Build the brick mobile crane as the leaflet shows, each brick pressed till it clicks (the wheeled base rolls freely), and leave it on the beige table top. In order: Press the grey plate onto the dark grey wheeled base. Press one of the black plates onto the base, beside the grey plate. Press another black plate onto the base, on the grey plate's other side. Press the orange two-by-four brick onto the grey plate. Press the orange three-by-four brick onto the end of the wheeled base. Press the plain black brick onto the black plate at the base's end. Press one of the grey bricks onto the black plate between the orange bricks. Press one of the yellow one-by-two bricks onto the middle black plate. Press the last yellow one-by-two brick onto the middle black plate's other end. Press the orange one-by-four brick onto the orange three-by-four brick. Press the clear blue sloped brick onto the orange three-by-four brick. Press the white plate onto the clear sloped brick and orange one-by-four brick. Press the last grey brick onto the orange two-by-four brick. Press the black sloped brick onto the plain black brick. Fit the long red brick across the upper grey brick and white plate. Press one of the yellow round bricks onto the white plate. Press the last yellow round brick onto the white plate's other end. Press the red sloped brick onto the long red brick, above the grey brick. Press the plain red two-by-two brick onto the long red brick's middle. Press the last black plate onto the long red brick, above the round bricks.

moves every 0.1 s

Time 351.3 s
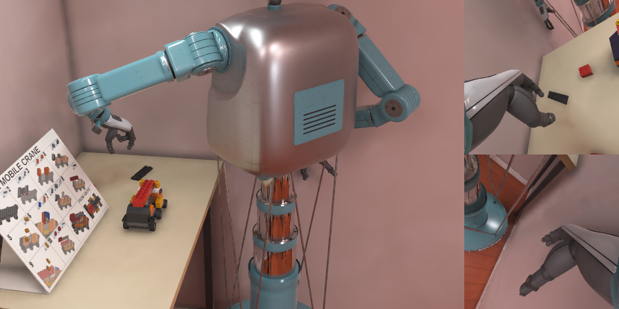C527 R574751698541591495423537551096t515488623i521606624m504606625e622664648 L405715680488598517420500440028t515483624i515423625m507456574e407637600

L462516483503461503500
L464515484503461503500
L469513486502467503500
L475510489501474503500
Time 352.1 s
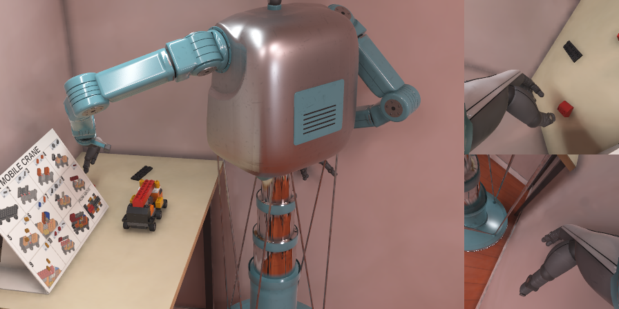C527 R574751698541591495423537551096t515488623i521606624m504606625e622664648 L382724670472596503489500401028t515483624i515423625m507456574e408634591

L494504499500490501500e509520490
L495504499500490501500e513527488
L493503498500490502500e517531487
L492503497500490502500e519532489
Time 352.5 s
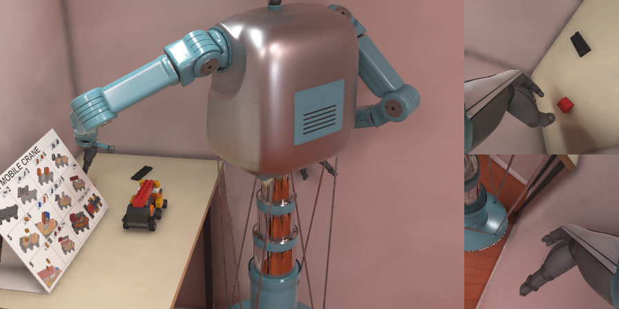C527 R574751698541591495423537551096t515488623i521606624m504606625e622664648 L380726669470596499502500400028t515483624i515423625m507456574e413644587

L490505495500490501500e519530492
L487510494500492501500e515524498
L487513495e510516502
L493508498
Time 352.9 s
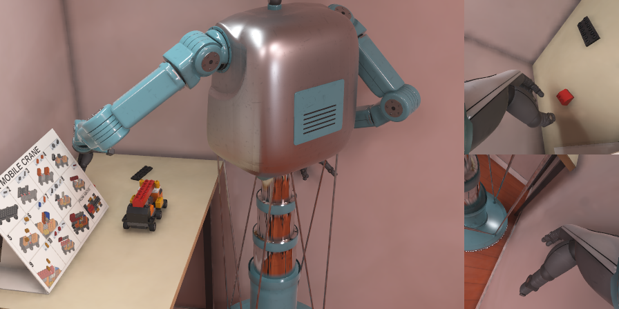C527 R574751698541591495423537551096t515488623i521606624m504606625e622663648 L375730667470595496513500401028t515483624i515423625m507456574e419654586

hold
hold
hold
hold
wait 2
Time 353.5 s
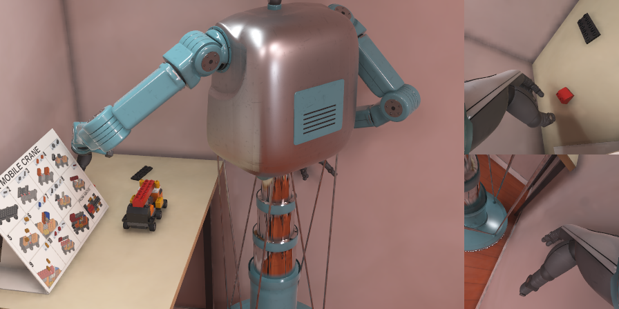C527 R574751698541591495423537551096t515488623i521606624m504606625e622663648 L375730666470595496513500401028t515483624i515423625m507456574e420654586

L505509505e507513504
L511519510501499500500e514524508
L513524511e518528511
L510523509e518525512
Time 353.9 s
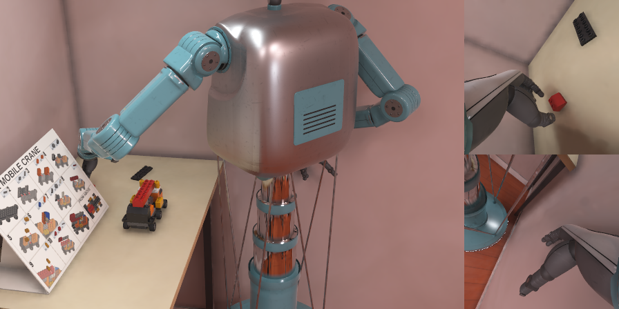C527 R574751698541591495423538551096t515488623i521606624m504606625e622664648 L378737670470595496514501401028t515483624i515423625m507456574e424662589

L506522505e516521511
L502518502e513516509
L500510500
L500504500
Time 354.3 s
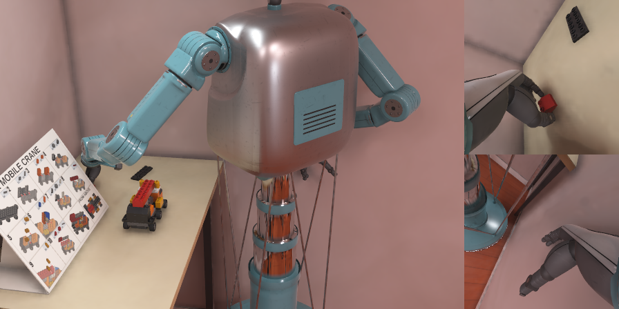C527 R574751698541591495423537551096t515488623i521606624m504606625e622664648 L379744671470595496514501401028t515483624i515423625m507456574e429668593

hold
hold
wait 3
Lt500495500i500505500
hold
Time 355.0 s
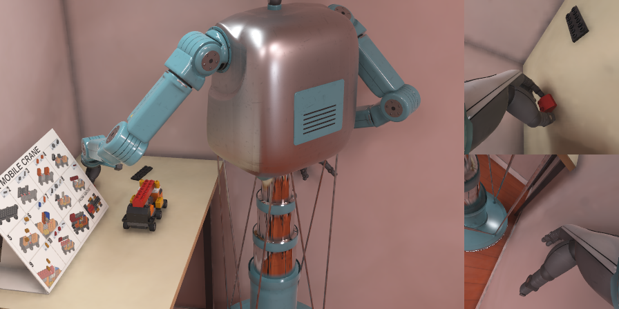C527 R574751698541591495423537551096t515488623i521606624m504606625e622664648 L380744671470595496514501401025t515481624i515426625m507456574e429668593

hold
Lt500496500i500504500
Li500504500
Lt500497500i500504500
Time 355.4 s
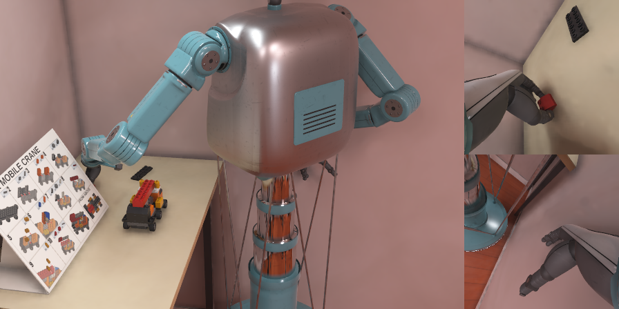C527 R574751698541591495423537551096t515488623i521606624m504606625e622664648 L379744671470595496514501401018t515476624i515430625m507456574e429668593

Lt500497500i500504500
Lt500496500i500504500
Lt500497499i500504499
Lt501490498i501510497m500500497
Lt501484496i502516495
Lt501483495i502516495m500500497
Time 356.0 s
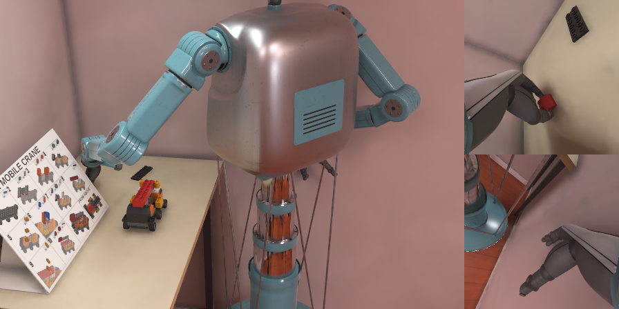C527 R574751698541591495423537551096t515488623i521606624m504606625e622664648 L379744671470595496514501401015t515475624i515433625m507456572e429668593

L500493500500501500500t501482495i502517495m500500497
L500482500500503500500t502482495m500500497e500498493
L500467499500505500500m500500497
L501453499500507500500m500500497
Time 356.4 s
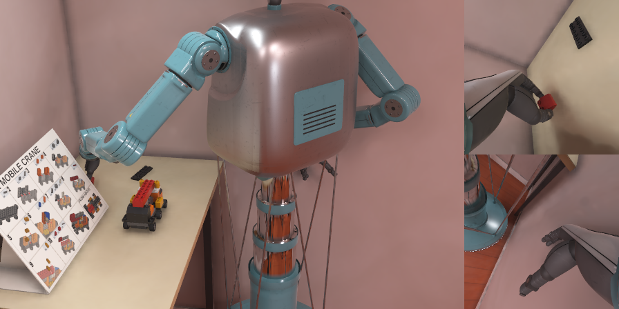C527 R574751698541591495423537551096t515488623i521606624m504606625e622664648 L379734671469595498509501400014t515474624i515433625m507456569e429667590

L502445496500509500500
L508446489500512500500m500500497
L516459480500519500500
L524477470499530499500i503517495m500500497
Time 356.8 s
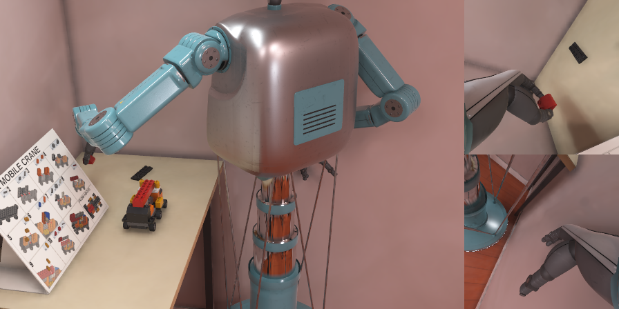C527 R574751698541591495423537551096t515488623i521606624m504606625e622664648 L384715666469595505486501401014t515474624i515433625m507456565e422653578

L530492461499538499500
L534498455500540499500
L537500453500540499500t501483495m500499499e503470477
L539500452500541499500e509484479
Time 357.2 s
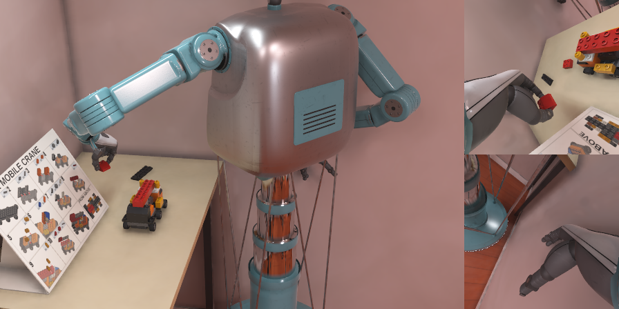C527 R574751698541591495423537551096t515488623i521606624m504606625e622664648 L400714649476595520435500424015t515474624i515433625m507456563e420635567

L539500452500541499500e513494480
L538501452500541499500
L537501452500541500500
L538501452500541500500e515501484
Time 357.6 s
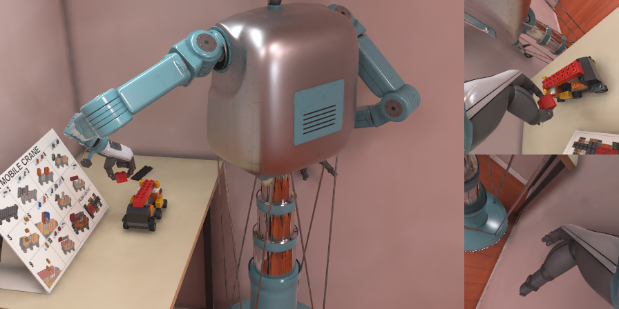C527 R574751698541591495423537551096t515488623i521606624m504606625e622664648 L417714630491595531404500472015t515474624i515433625m507455563e426633560

L534501457499538499500e513504488
L525502467499535499500
L518505477499526500500e500500500
L514510482499514500500e508507495
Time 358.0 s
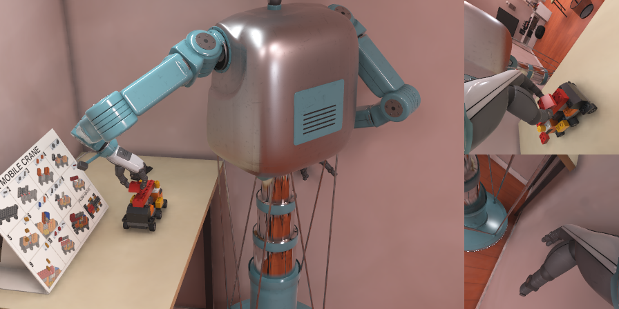C527 R574751698541591495423538551096t515488623i521606624m504606625e622664648 L427714619504595531401500513015t515474624i515433625m507455563e430634557

L511511487e512511493
Le508508496
hold
hold
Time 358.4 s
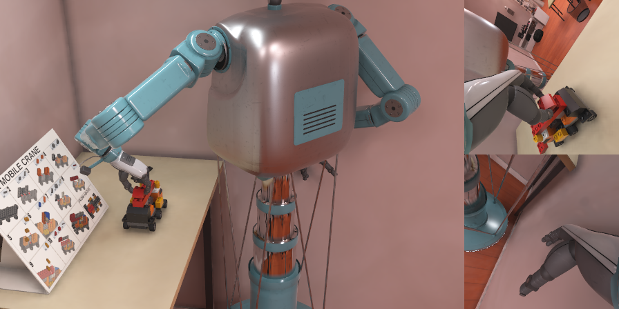C527 R574751698541591495423538551096t515488623i521606624m504606625e622664648 L430717616505595531401500517015t515474624i515433625m507455563e433637555

hold
hold
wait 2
L499502499501499499500
L498504498503499498500
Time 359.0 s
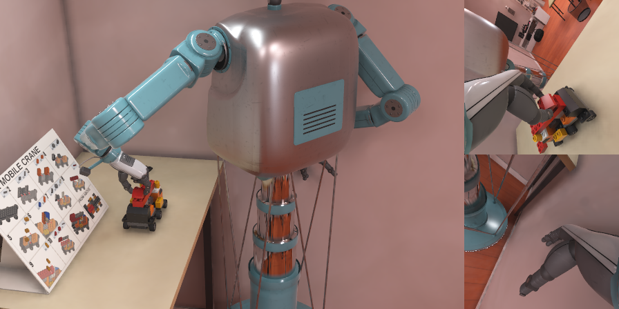C527 R574751698541591495423537551096t515488623i521606624m504606625e622664648 L430717616505595531401500516015t515474624i515433625m507455563e433637555

L499505498
L500504499
L500503500
hold
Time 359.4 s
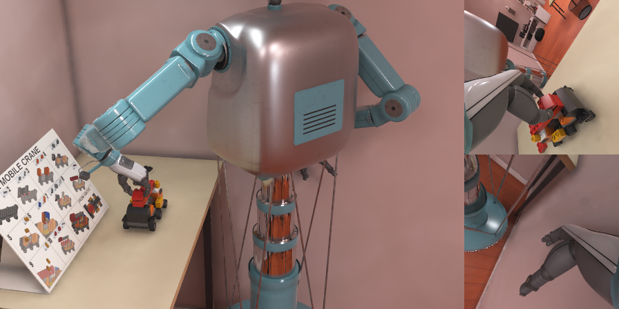C527 R574751698541591495423537551096t515488623i521606624m504606625e622664648 L430719616506594533401501516015t515474624i515433625m507455563e434638555

L500502501
hold
L500504500
L499506499
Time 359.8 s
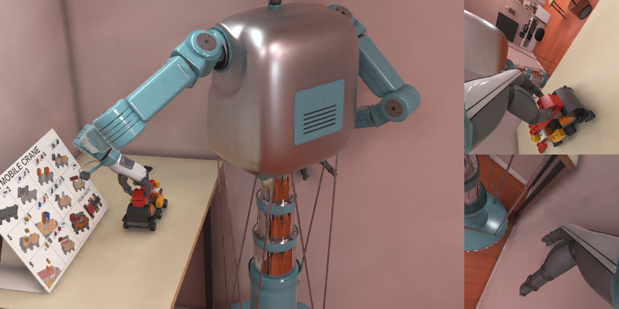C527 R574751698541591495423537551096t515488623i521606624m504606625e622664648 L430719616507594533401501516015t514474624i515433625m507455563e434638555

hold
L499504499
hold
hold
hold
